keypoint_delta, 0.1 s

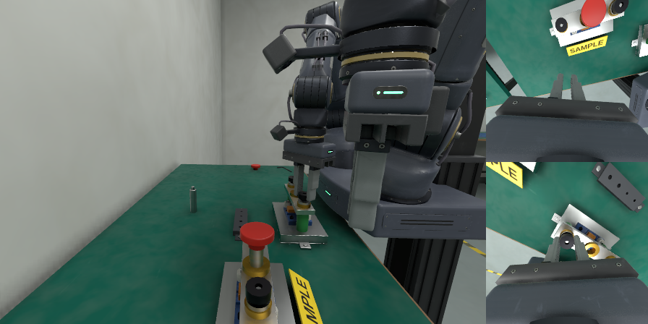R 147 195 510, 0 100 0, -58 0 81, 27. L 116 97 208, 0 100 0, 37 0 93, 15. Base. Camera 314, 0 23 97, 100 -1 0

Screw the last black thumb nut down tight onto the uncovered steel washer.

R500501500474499518523499482 L500500500500500500500500500 B500500500
